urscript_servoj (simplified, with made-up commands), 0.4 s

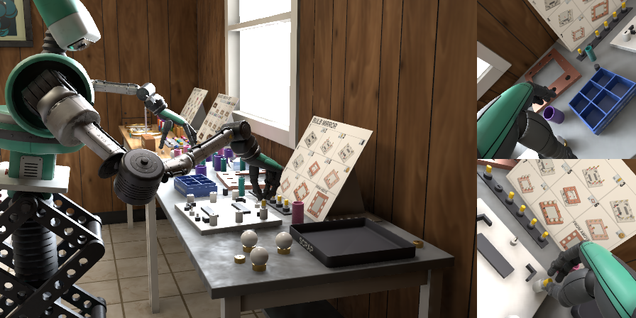R joints 50 38 -42 97 43 -67 18, 594 -154 847, 3 1 -100, 93 36 3, 7, tips 16 35 124, 24 58 125, 5 56 124, -10 43 56, -22 42 51. L joints 90 99 -88 126 74 -48 23, 441 360 917, 1 -1 -100, -99 17 -1, 96, tips 15 12 123, 21 -106 124, 4 -106 125, -13 -107 122, -28 -104 102. Torso joints 226. Base. Camera 125 -1491 1222, 28 94 -19, 96 -28 -1
right: servoj([0.8701, 0.6687, -0.7394, 1.6894, 0.7482, -1.1740, 0.3100])
right: rq_move(237)
right: set_thumb([0.016, 0.035, 0.124])
right: set_index([0.024, 0.058, 0.125])
right: set_middle([0.005, 0.056, 0.124])
right: set_ring([-0.010, 0.043, 0.056])
right: set_little([-0.022, 0.042, 0.051])
left: servoj([1.5685, 1.7339, -1.5346, 2.1954, 1.2963, -0.8431, 0.3932])
left: rq_move(0)
left: set_thumb([0.015, 0.012, 0.123])
left: set_index([0.021, -0.106, 0.124])
left: set_middle([0.004, -0.106, 0.125])
left: set_ring([-0.013, -0.107, 0.122])
left: set_little([-0.028, -0.104, 0.102])
set_torso([0.226])
set_base([0.000, 0.000, 0.0000])

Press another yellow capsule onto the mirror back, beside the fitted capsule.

right: servoj([1.0753, 0.4225, -0.7914, 1.3712, 0.7259, -1.2142, 0.2629])
right: rq_move(188)
right: set_thumb([0.015, 0.026, 0.124])
right: set_index([0.024, 0.067, 0.125])
right: set_middle([0.006, 0.067, 0.125])
right: set_ring([-0.010, 0.041, 0.061])
right: set_little([-0.021, 0.040, 0.054])
left: servoj([1.5684, 1.7342, -1.5345, 2.1962, 1.2957, -0.8432, 0.3938])
set_base([0.000, 0.000, -0.0002])
